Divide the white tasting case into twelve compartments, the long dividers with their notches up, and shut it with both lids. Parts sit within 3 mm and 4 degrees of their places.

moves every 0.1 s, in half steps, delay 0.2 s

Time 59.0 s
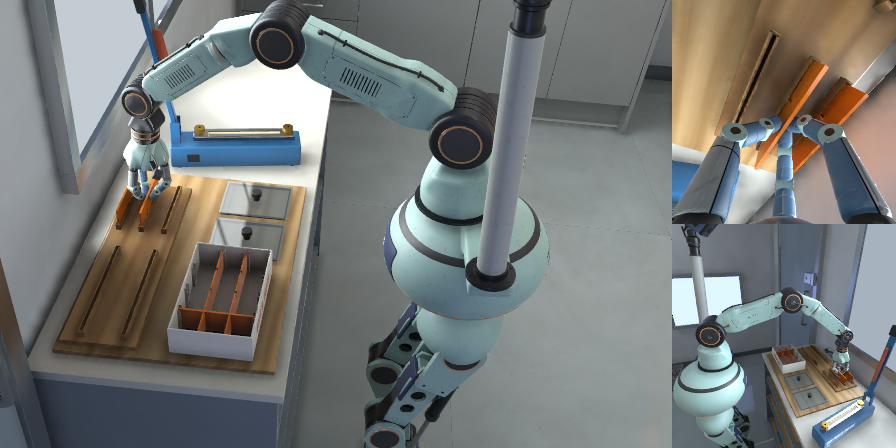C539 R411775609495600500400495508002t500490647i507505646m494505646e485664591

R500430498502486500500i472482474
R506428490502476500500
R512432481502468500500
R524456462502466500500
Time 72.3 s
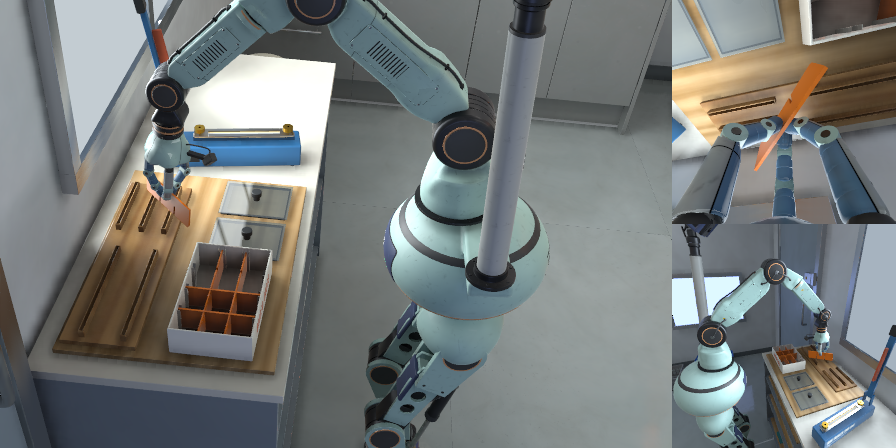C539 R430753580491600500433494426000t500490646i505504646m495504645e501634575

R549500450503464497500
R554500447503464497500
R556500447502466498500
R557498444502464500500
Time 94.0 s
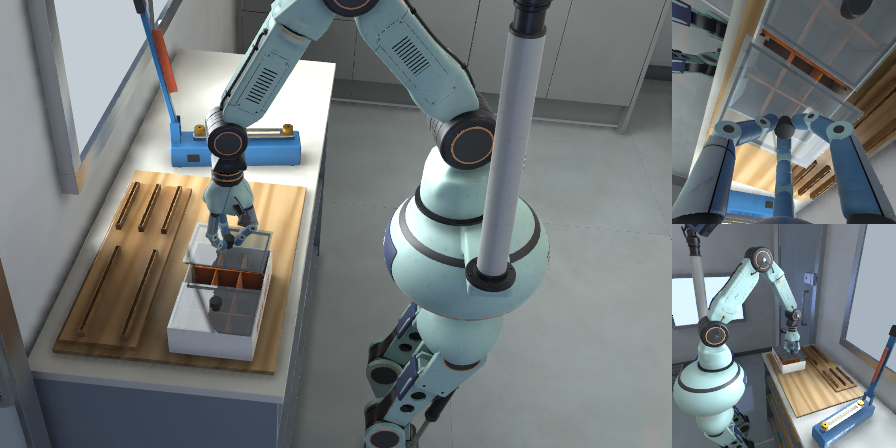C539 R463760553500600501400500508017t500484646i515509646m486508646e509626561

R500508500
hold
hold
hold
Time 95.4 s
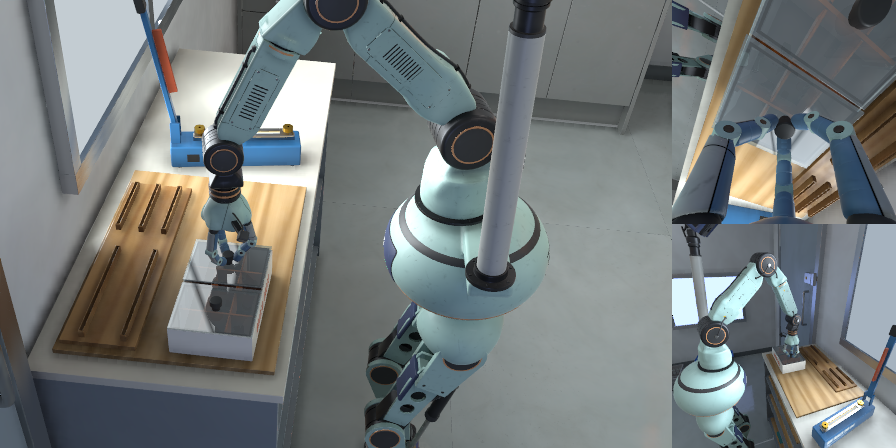C539 R463767551503600499400503506017t500484646i515509646m486508646e504630560

R500508502
hold
hold
Rt500511495i487491493m513493493
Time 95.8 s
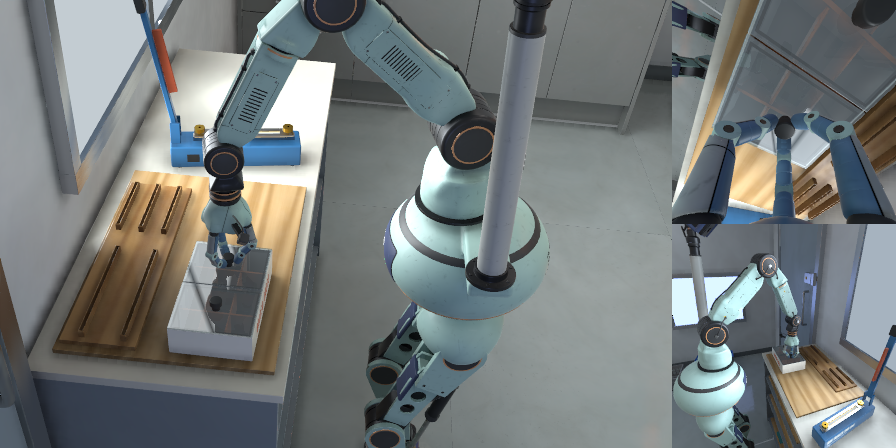C539 R463768551502600499400502506017t500484646i515509646m486508646e504631560

Rt500499500i499500500m501500500
Rt500498500i502501500m498501500
Rt500496500i503502500m497502500
hold
R500502500
hold
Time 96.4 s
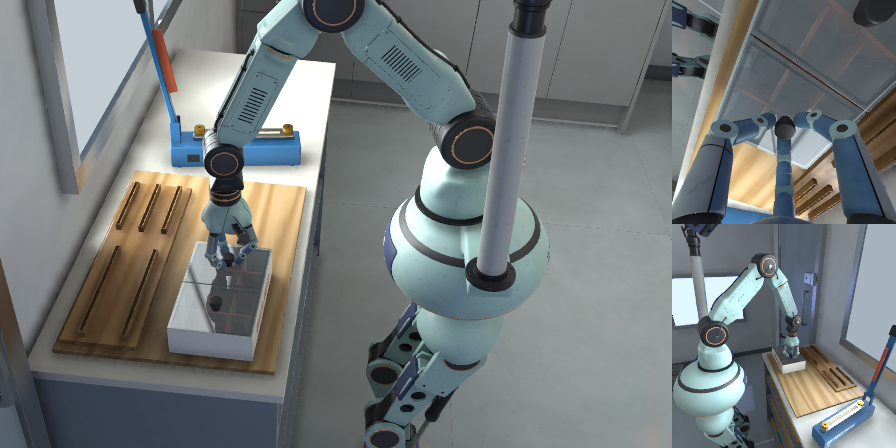C539 R463768551502600499400503506024t500480646i519511646m484510646e504631560

Rt500499500m499501500
R500498500t500492500i506503500m492505500
R500494500t500492500i507504500
R500486500t500494500m493503501
R500474500
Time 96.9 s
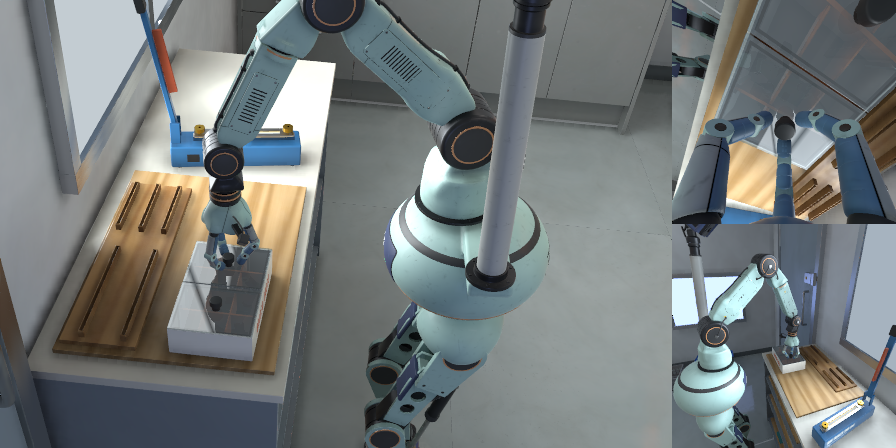C539 R463768551502600499400502506037t500473646i523513646m478513646e504631560

R506458499t500489500i510505500m490506500
R516440499t500482500i515509500m484509500
R526426496
R536418496
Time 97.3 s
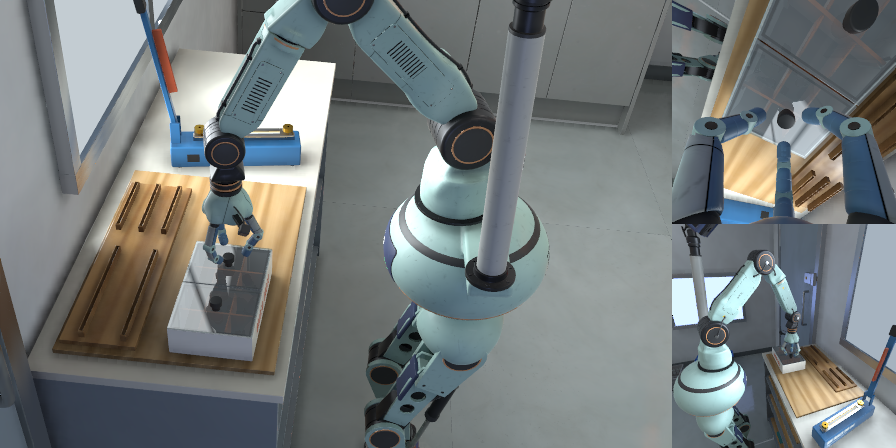C539 R464759551502600499400502506060t500461647i533519646m467519647e510625561

R538422496m497502500
R536428496
R528442498
R520458498
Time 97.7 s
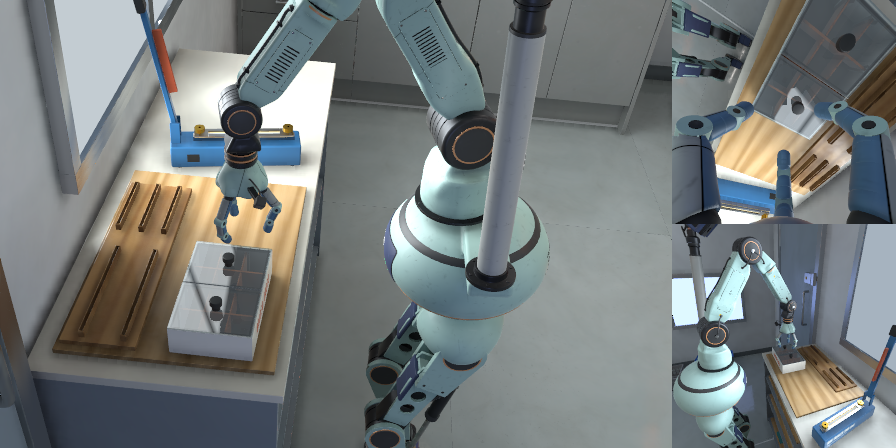C539 R472742550502600499400502506077t500453646i540524646m460523647e526614563

R512474499
hold
hold
hold
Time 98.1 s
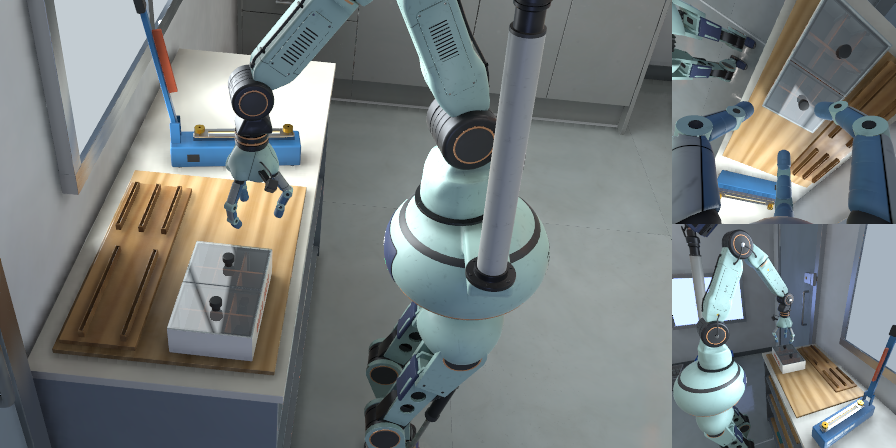C539 R475736550502600499400502506077t500453646i540524646m460523647e532611564

hold
hold
hold
hold
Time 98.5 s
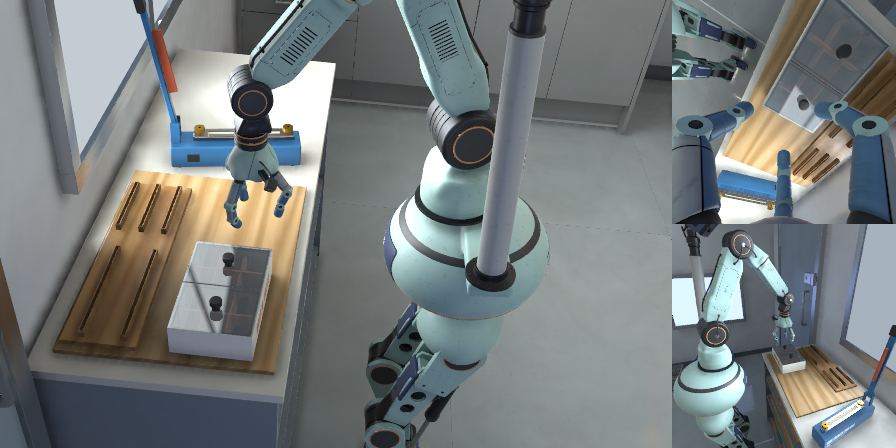C539 R475736550502600499400502506077t500453646i540524646m460523647e532611564

hold
hold
hold
hold
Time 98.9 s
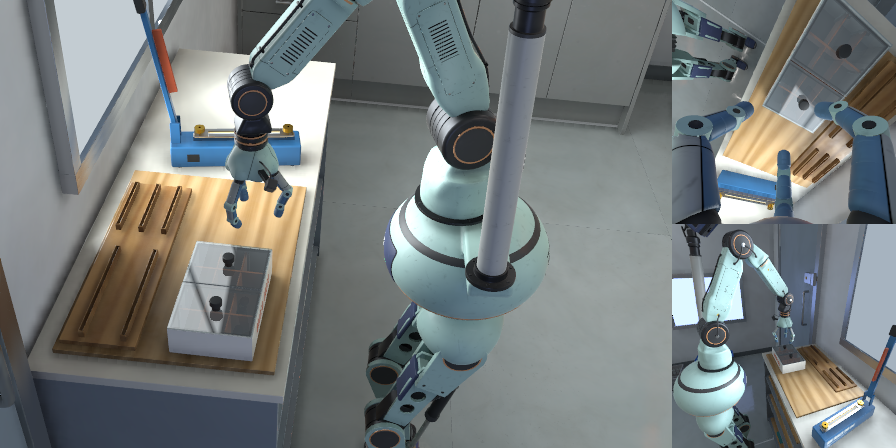C539 R475736550502600499400502506077t500453646i540524646m460523647e532611564

hold
hold
hold
hold
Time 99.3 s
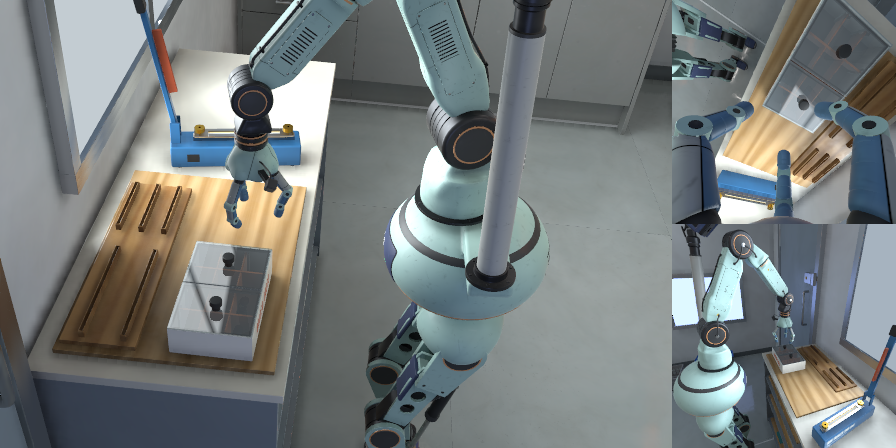C539 R475736550502600499400502506077t500453646i540524646m460523647e532611564

done
